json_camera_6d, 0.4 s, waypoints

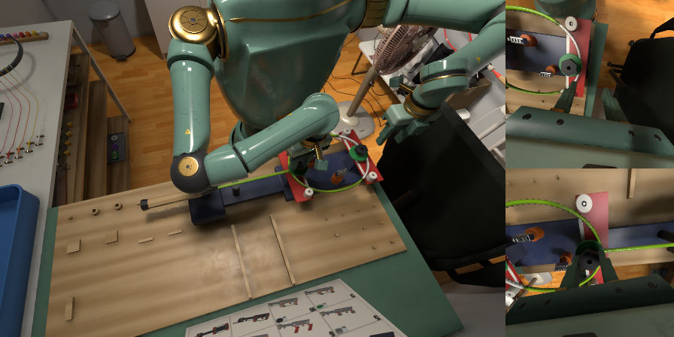R 135 -16 702, -3 49 87, -92 33 -22, 32. L 382 -81 680, -3 49 87, 98 -14 11, 47. Base. Camera 733, 3 -49 -87
{"right": {"position": [0.135, -0.016, 0.702], "rotation": [0.390, 0.812, -0.435, -0.920, 0.326, -0.217], "gripper": 0.032}, "left": {"position": [0.382, -0.081, 0.680], "rotation": [-0.175, -0.861, 0.477, 0.984, -0.138, 0.112], "gripper": 0.047}, "base": [0.000, 0.000, 0.000]}

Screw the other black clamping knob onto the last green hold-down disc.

{"right": {"position": [0.133, -0.015, 0.702], "rotation": [-0.488, 0.753, -0.440, -0.872, -0.445, 0.205], "gripper": 0.022}, "left": {"position": [0.381, -0.081, 0.680], "rotation": [-0.175, -0.861, 0.477, 0.984, -0.138, 0.112], "gripper": 0.047}, "base": [0.000, 0.000, 0.000]}
